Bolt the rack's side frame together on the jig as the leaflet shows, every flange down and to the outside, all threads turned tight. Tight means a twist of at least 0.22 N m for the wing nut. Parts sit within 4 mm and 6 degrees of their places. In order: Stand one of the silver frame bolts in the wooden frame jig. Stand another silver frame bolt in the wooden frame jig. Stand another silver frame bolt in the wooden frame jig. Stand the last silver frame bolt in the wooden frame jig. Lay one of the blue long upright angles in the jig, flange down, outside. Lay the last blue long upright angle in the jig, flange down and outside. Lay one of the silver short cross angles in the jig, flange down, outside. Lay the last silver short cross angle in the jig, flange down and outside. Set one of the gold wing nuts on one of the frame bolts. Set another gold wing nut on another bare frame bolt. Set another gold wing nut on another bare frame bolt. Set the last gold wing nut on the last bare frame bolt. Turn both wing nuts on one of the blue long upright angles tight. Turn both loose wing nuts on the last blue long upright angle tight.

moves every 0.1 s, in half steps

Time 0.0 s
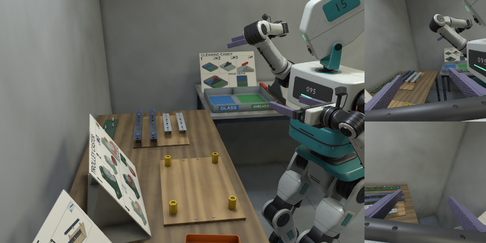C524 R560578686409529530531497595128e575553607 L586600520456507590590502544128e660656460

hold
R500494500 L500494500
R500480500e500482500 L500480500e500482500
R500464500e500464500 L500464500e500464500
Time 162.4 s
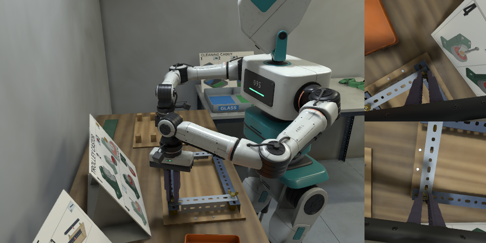C524 R479664541500600500497500400014e491600615 L485664467500600500407500538013e554609438

R500500498500618498500 L500502500500618500500
R500500498500618500500 L500502498500618500500
R500500498500618500500e500500504 L502502498500618500500
R500500498498618500500 L502502498500620500500
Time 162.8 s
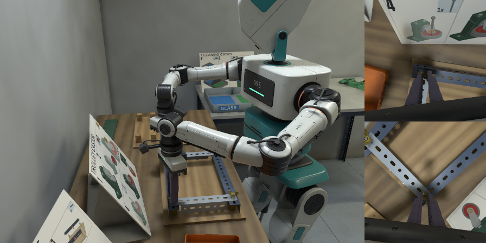C524 R479664541500600500420500439014e491601615 L485664467500600500471500596013e554607437

R500500498500620500500 L500502498500620500500
R500500498500620500500 L500502498500618500500
R500500498500618502500 L500502498498618500500
R498500498500618502500 L500502498498618500500
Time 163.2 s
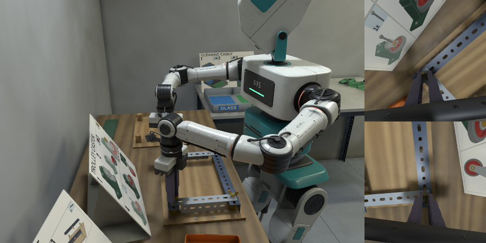C524 R479664541500600500403500524014e491602615 L486664467500600500557500582013e554605436

R498500498500620500500 L500502498500618500500
R498500498498620500500 L500502498500620500500
R498500498498618502500 L500502498498620500500
R498500498500618502500 L500502498498618500500
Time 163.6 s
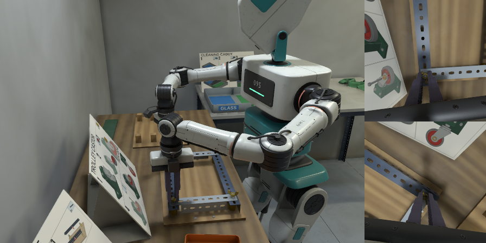C524 R479664541500600500458500591014e492604615 L486664467500600500600500507013e554603436

R498500498500620500500 L500502498500618500500
R498500498500620500500e500502500 L500502498500618500500
R498500500500618500500 L500502498500620500500
R498500500500618500500 L500502498498620500500
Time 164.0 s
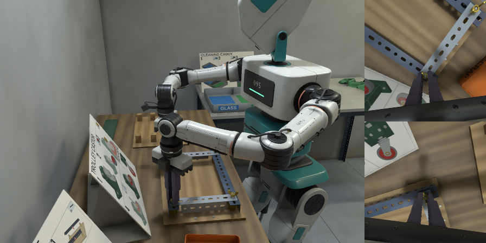C524 R479664541501600500545500589014e492605615 L486664467500600501568501426013e554602436

R498500500500620500500 L500502498498618500500
R498500500500620500500 L500502498500618500500
R498500500502610500529 L500502498500610500529
R498500500502568500500 L500502498498570500500
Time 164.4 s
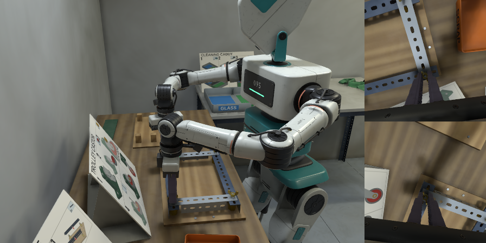C524 R479664541501600499597500523014e492607615 L486664467500600501488501401013e554601435

R498500500500526502500
hold
L500500500500500500500
hold
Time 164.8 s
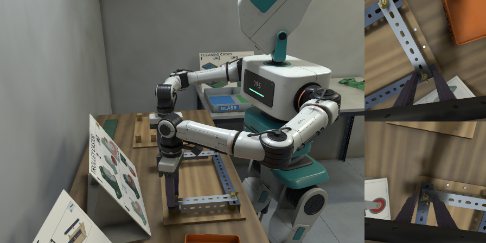C524 R478664541500600499599500512043e492607615 L486664466500600500477500403042e554601435

R502502500500490498500 L500498502500492500500
R502502500500450500500 L500500500500450500500
R500500500500406500500 L498500500500406500500
R500498500500386500500 L500500500500386500500
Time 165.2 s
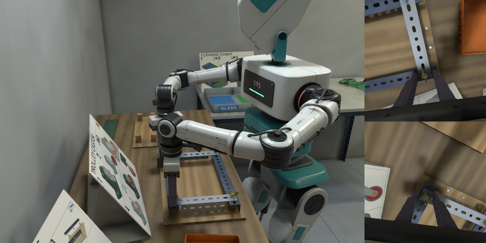C524 R479664541500600500588500547043e492607615 L485664466500600500513500401042e554601436

R500500500500382500500 L500500502500382500500
R500500500500380500500 L500500502502380500500
R500500500500380500500 L500500500502380500500
R500500498500382500500 L500500498500382500500
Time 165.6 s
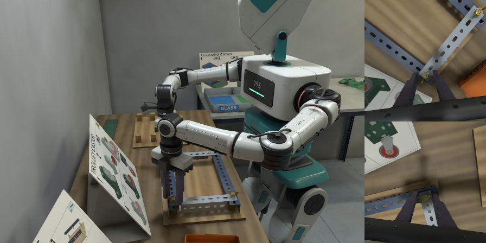C524 R479664541500600500519500598043e492605615 L486664466500600500585500448042e554602436

R500500500498382500500 L500500500500382500500
R500500500498382500500 L500500502500382500500
R500500500500382500500 L500500500500382500500
R500500498500380500500 L500500500500382500500
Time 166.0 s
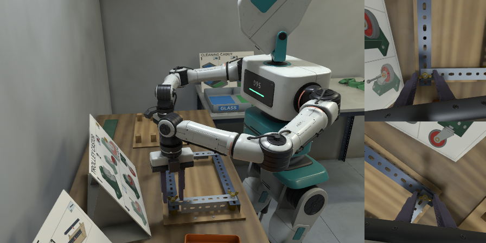C524 R478664541500600500435500576043e491603615 L486664466500600500594500534042e554603436

R500500500498380500500 L500502500500380500500
R500500502498382500500 L500500500500380500500
R500500500500382500500 L500500500500382500500
R500500500500382500500 L500500500500382500500
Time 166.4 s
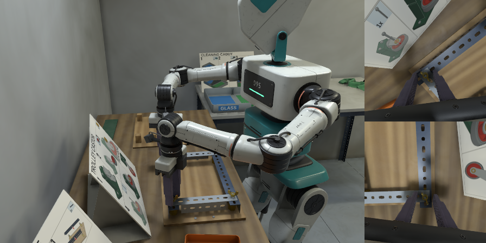C524 R479664541500600500400500497043e491602615 L486664466500600500532500595042e554605436

R500500500500382500500 L500500500500382500500
R500500500500382500500e498486498 L500500500500382500500
R500500498500382500500 L500500500500382500500
R500500500500382500500 L500500500500382500500
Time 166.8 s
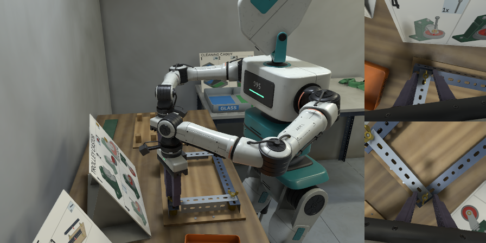C524 R478664541500600500440500420043e491600615 L486664466500600500446500584042e554607437

R500500500500380500500 L500500502500382500500
R500500502500380500500 L500502502500382500500
R500500500500382500500 L498500500500380500500
R500500500500382500500 L500500500500380500500
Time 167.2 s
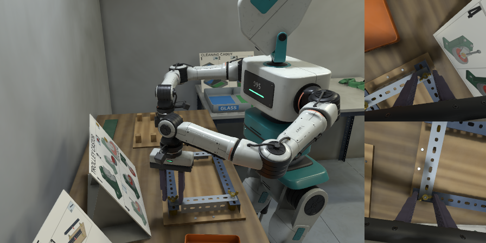C524 R478664541500600500525500403043e491600615 L485664467500600500401499511042e554609437

R500500500500382500500 L500500500500382498500
R500500500500382500500 L500500498500382498500e499518510
R500500500500390500460 L500500500500390500460
R500500500500430500460 L502502500500432500460
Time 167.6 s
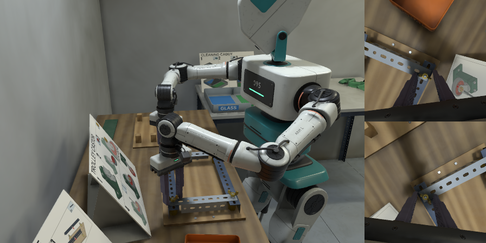C524 R478664541500600500590500456043e491598615 L486664466500600500428500431042e554613439

R500500500500474500460 L500500500500476500460
R500500500500496500471
L500500500500500500460
hold
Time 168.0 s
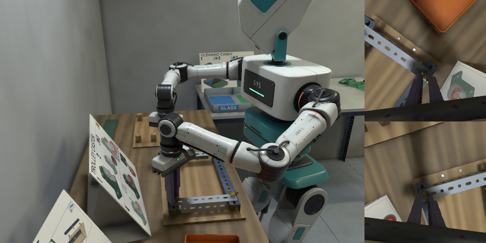C524 R479664541500600500594500467014e491599615 L486664466500600500436500423014e554613439

hold
hold
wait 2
R500500500500550500500 L498502500500550500500
R500500500500600500500 L498502500500600500500
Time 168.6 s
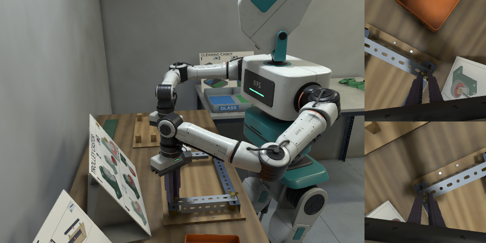C524 R479664541500600499583500444013e491599615 L486664466500600501418500442013e554612439

R500500500500618500500 L500502500498618500500
R500500500500618498500 L500502500498618502500
R500500500500618498500 L500502500500618500500
R500500500500620500500 L500502500500618500500
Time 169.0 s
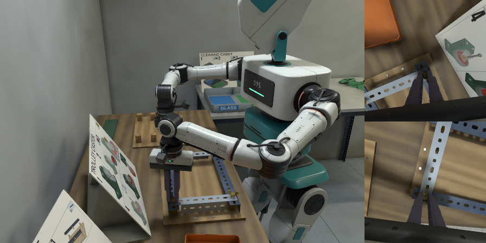C524 R478664541500600500508500400013e491600615 L485664466500600500404500527013e554610438

R500500500500620500500 L500502500500618500500
R500500500500618498500 L500502500500620500500
R500500498500618498500 L502502500500620500500
R500500498500618500500 L502502500500618500500
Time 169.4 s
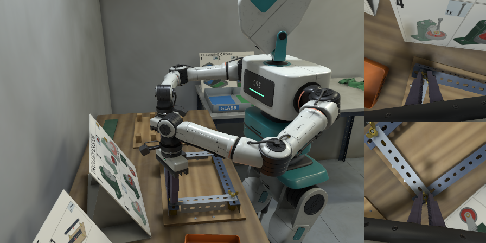C524 R478664541501600500428501431013e491601615 L485664466499600500461499592013e554607437

R500500498500620502500 L502502500500618500500
R500500498498620502500e500500502 L502502500500620498500
R500500498498618500500 L502502500500620498500
R500500498498618500500 L502502498500618500500
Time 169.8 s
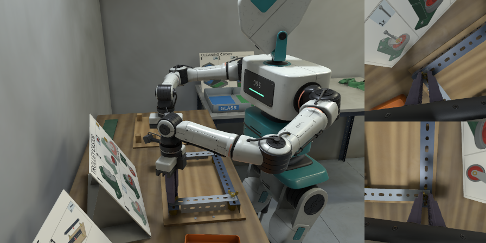C524 R479664541500600500401500513013e491602615 L485664467500600500548500588013e554605437

R500500498500620500500 L502502498500618500500
R498500496500620500500 L502502498498618500500
R498500498500618500500 L502502498498618500500
R498500498500618502500 L502502498500620498500
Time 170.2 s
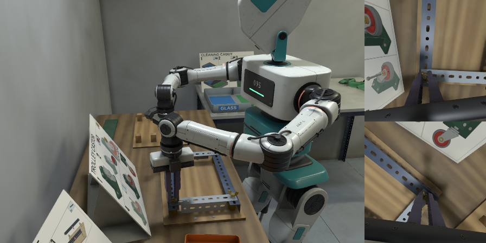C524 R479664541501600500448500586013e491603615 L485664467499600500598501518013e554604436

R498500498500620502500 L501502496500620498500
R498500498500620502500 L500502496500618500500
R498500498500618502500 L500502496498618500500
R496502498500618500500 L500502496498618500500
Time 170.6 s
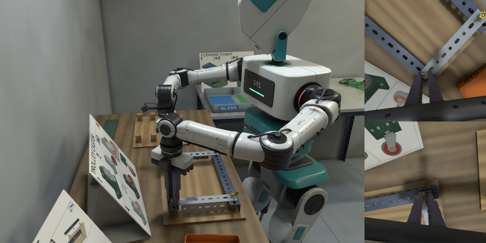C524 R479664541500600500535500594013e492605615 L486664467500600500575500434013e554602436

R496502500500620500500e500500502 L500502496498618500500
R498502500500620502500 L500502498500618500500
R498502500500618502500 L498502498498620500500
R498502500500610500529 L498502498498612500529
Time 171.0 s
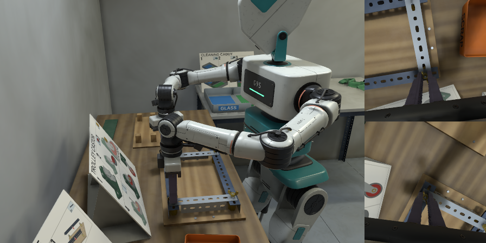C524 R479664541500600499595501532013e492606615 L486664467500600500497500400013e554601436

R498500500500570498500 L498502498500568500500
L498502498500524500500
R500502500502504500500
hold
